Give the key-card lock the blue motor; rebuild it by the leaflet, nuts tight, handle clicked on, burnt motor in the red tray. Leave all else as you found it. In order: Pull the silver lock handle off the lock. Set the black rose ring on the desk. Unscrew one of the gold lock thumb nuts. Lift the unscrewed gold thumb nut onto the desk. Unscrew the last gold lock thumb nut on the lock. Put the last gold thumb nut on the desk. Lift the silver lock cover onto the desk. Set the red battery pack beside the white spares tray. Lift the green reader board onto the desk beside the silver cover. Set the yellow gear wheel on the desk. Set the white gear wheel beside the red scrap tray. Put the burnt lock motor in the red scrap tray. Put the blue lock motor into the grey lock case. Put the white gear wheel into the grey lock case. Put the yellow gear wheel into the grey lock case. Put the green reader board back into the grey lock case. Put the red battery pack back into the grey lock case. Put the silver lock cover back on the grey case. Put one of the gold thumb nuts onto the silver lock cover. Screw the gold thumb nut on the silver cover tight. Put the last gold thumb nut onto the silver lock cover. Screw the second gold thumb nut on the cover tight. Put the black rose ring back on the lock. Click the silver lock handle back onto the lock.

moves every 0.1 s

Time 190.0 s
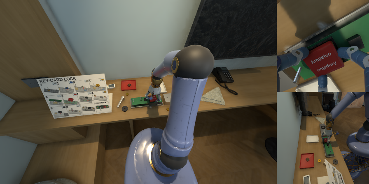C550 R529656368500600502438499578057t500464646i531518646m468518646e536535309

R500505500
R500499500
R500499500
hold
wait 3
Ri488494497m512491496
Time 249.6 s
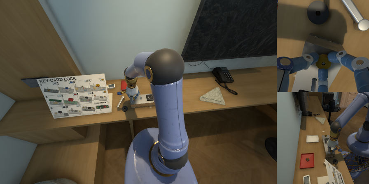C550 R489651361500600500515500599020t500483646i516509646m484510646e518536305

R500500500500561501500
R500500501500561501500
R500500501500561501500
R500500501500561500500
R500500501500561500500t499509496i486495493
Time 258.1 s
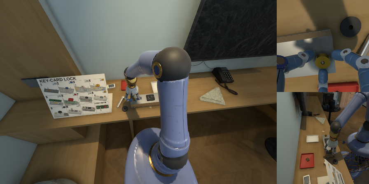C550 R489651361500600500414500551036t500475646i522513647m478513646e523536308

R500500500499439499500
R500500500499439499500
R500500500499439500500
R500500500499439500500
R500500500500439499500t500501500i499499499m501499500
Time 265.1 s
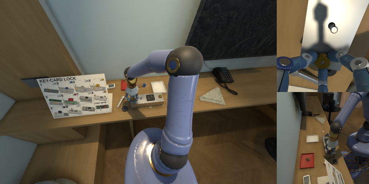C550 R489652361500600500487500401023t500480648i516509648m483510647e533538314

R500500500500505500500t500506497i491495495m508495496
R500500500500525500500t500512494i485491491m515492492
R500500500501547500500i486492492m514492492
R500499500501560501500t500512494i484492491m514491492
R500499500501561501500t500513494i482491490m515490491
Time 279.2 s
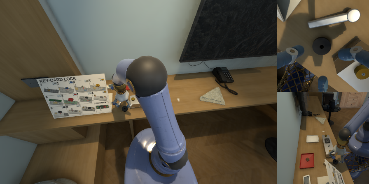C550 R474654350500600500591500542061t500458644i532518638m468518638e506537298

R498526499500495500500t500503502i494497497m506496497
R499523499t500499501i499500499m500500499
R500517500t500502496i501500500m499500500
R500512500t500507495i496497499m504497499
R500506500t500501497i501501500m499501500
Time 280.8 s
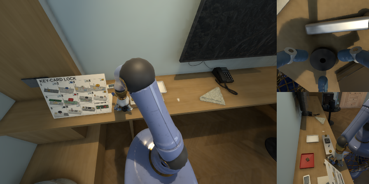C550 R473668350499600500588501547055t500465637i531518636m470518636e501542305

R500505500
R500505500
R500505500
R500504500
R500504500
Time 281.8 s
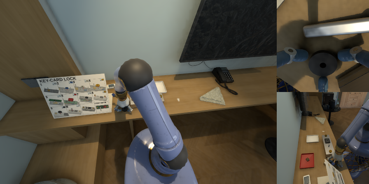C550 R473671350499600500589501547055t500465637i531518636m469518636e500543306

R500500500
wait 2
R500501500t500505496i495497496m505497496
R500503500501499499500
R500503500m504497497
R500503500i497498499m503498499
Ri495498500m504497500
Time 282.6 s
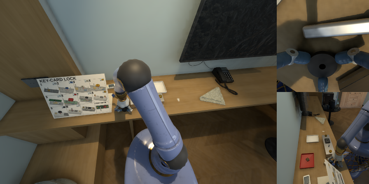C550 R473672350500600501588500547045t500469633i526515633m474515633e499544306

R500502500t500502500i496498500m502499500
Rt500499501i499500499
Rt500501500i497498498m503498498
hold
Rt500502500m504498499
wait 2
R500493500
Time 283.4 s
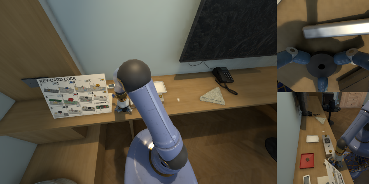C550 R473672350500600501588500547042t500469633i525514632m476514632e499544306

R500484500
R500478500t500502499
R501476500
R504470501
R508463503
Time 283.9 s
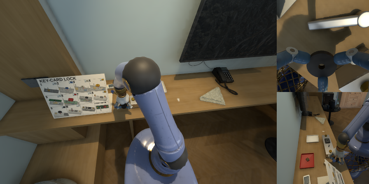C550 R474661350500600501588500547042t500469633i525514632m476514633e504539301

R518463507
R527468512
R537478516499500499500
R542488517499499499500
R545494519
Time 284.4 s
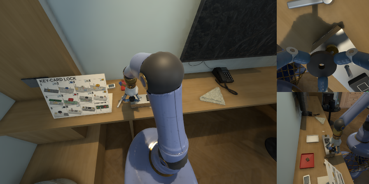C550 R491646358500600500588500548042t500469633i525514632m476514633e515533297

R543498518500499500500
R535500515
R525502510500499499500
R514502506
hold
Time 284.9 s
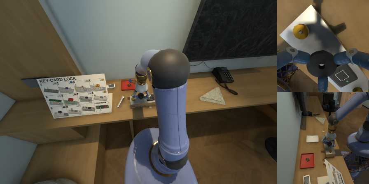C550 R505647364500600500587500550042t500469633i525514632m476514633e519534300

Ri497498499m502497499
hold
hold
R500501501
R500502501
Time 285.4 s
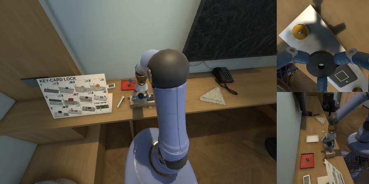C550 R505647364501600500587499550042t500469633i524513632m475513633e519534301

R500504501
R500505500
R500505500
R500504500
R500504500
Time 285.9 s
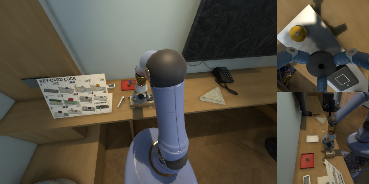C550 R505649364501600500587499550042t500469633i524513632m475513633e518534302

R500505500
R500505500
R500505500i498497499m503499498
R500505500
R500505500
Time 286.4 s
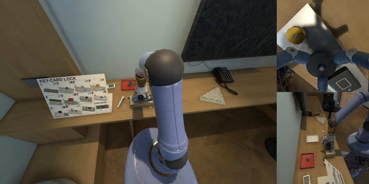C550 R505652364501600500587499549042t500469633i525513632m476514632e517535303

R500505500
R500505500
R500505500
R500505500
R500505499
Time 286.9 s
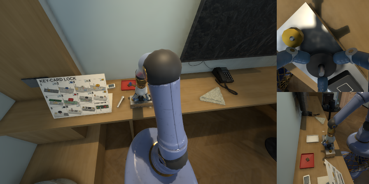C550 R505655364501600500587499549042t500469633i525513632m476514632e516536305

R500505499
R500505500
R500504501
R500499500
hold
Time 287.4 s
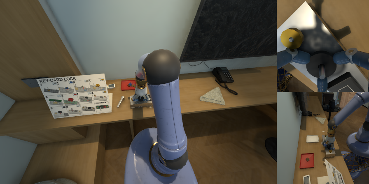C550 R505656364501600500587499549042t500469633i525513632m476513632e516537306

hold
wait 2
Rt500503498i497498499m502498500
Rt500502499i498499499m501499500
R500498501t500501500i499500500
R500497501t500499501i501500500m500500499
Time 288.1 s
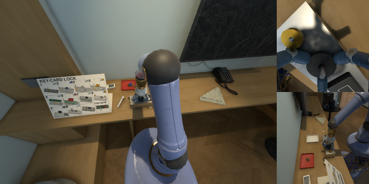C550 R505656364501600500587499549042t500469632i525513633m475513632e516537306

R500497500t500498502i502500500m499501499
Rt500498503i502501499m498501499
R500499500t500499502i502501500m498501501
R500495500t500499500i503502502m497502503
R500483500t500500499i503502503
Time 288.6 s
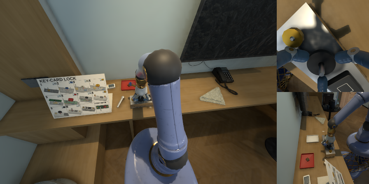C550 R505655364501600500587499550047t500467635i527514632m473515632e517536305

R497474500501501500500i502502502m498502502
R488473502502504499500
R476479505504507499500t500505498i496499498m503499498
R461491508506512498500m504498498
R450502511508515498500i496498498
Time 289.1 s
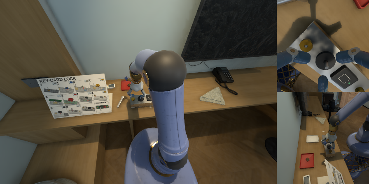C550 R495644366502600506592495540045t500470633i527515633m473516633e515534299

R445510512510516498500m503498499
R447516511510515499500
R454525509509513499500t500496501m501500500
R463532508508511500500t500501500
R477532505505507500500
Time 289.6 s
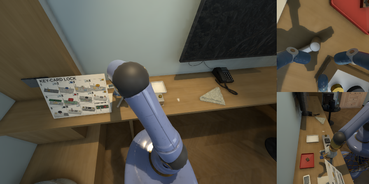C550 R471652371509598519598488516042t500470633i525514633m476514632e495543301

R491525502
R498514501501500501500
R501505500501500501500
R501500500
hold
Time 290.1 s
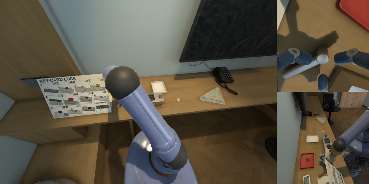C550 R467661372509597522599488511040t500472633i525514633m476514633e491547303

R500502501
R501510503
R501518505500499500500
R501520505
R501517503
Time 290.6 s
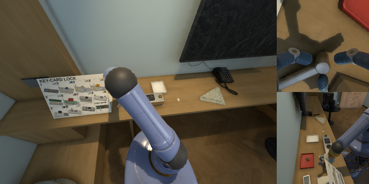C550 R468668373509597522599488512040t500472633i525514633m476514633e489551306

R501509502
hold
R501500500
Rt500504500i497498500m503498500
Rt500505500i496498500m504497500
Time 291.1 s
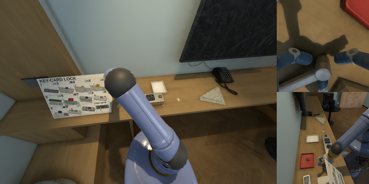C550 R468670374509597522599489512039t500473633i524514633m476514633e488552307

Ri496498500m504497500
Rt500503500i496498500m504497500
Rt500503500i496498500m504497500
Rt500503500i496497500m504498500
Rt500503500i496497500m505498500
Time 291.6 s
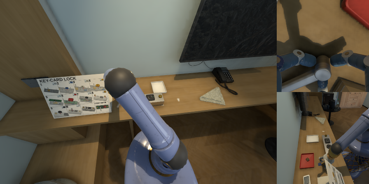C550 R468670374509597522599489512025t500479633i518510633m483510633e488552307

Rt500503500i496497500m505498500
Rt500504500i495498500m504497500
Rt500500499i498499499m502499499
Rt500509493i486492489m514492489
Rt500517487i477487478m523487478
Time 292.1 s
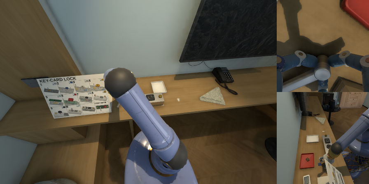C550 R468670374509597522599489512018t500482632i515508632m486508633e488552307

Rt500521484i473485473m527485472
hold
hold
R500489500m527484472
R502478499
R507466498499498500500
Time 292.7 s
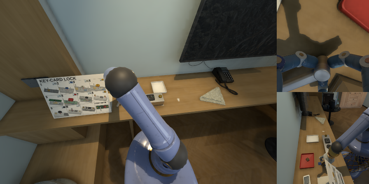C550 R468666374509597522599489512018t500483632i514508632m486508632e490549305

R513459496497495499500
R525459493494490499500
R536465490492486499500
R544476489490482499500
R548484487489480499500
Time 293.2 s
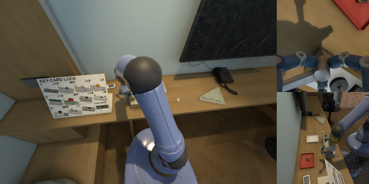C550 R482647370506599514594490533018t500482632i514509632m485508632e506538301

R550489487489480500500
R547492488489481501500
R537497490491484501500
R525501493494489501500
R513502496i475484475m528485471
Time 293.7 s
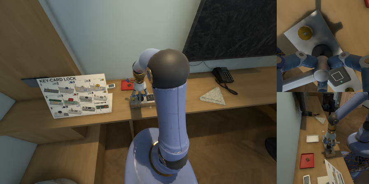C550 R503644365502600499579498561018t500482632i514509632m485508632e519534301

hold
R500500500499500499500
hold
hold
R501500500
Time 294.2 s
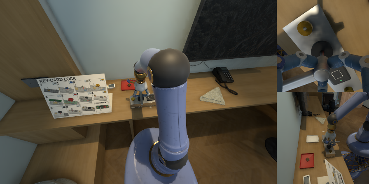C550 R504645364503600498579499562018t500482632i514508632m486508632e519534301

R501501500500497502500
R501503500499494503500
R500504500499495503500
R500505500
R500505499
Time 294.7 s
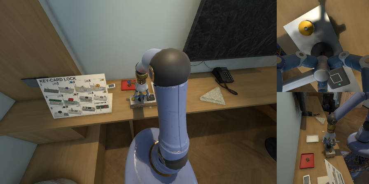C550 R505647364500600497575502566018t500482632i514508632m486508632e520534302

R500505500
R500505500
R500505500
R500506500
R500506500
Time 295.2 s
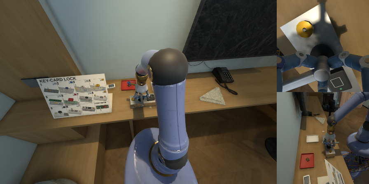C550 R505649364500600497575502566018t500482632i514508632m486508632e519535304

R500505500
R500504500
R500503500
hold
hold
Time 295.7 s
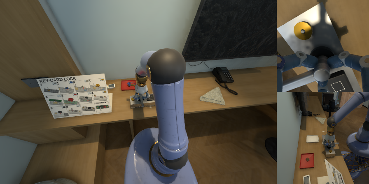C550 R505652364500600497575502566018t500482632i514508632m486508632e519536305

hold
R500502500
R500505500
R500506500
R500508500
R500509500
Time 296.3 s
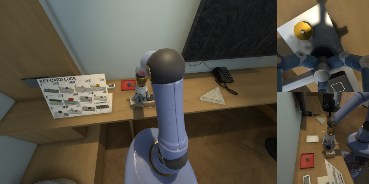C550 R504652365499600498575502566018t500482631i514509631m485508632e519536306

Ri474485474m527485472
R500509501
R500508501
R500504500
R500500500
R500498500
R500497500
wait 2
